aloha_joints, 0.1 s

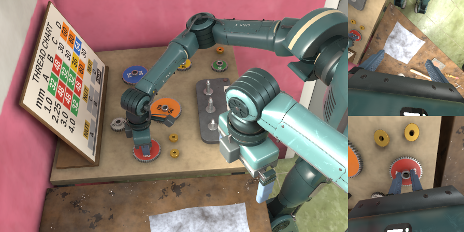R joints 69 57 -78 86 -101 85 -133, 495 -359 22, 0 -1 -100, 33 94 -1, 24. L joints 124 14 -92 83 -58 100 -109, 416 12 349, 0 0 -100, 0 100 0, 110. Torso joints 430. Base. Camera 665 317 979, -24 -59 -77, -89 45 -7
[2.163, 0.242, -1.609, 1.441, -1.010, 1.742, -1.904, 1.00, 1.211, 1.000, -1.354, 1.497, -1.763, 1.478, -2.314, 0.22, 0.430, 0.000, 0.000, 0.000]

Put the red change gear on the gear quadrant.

[2.163, 0.244, -1.609, 1.443, -1.010, 1.742, -1.903, 1.00, 1.219, 1.009, -1.349, 1.516, -1.758, 1.491, -2.306, 0.12, 0.430, 0.000, 0.000, 0.000]
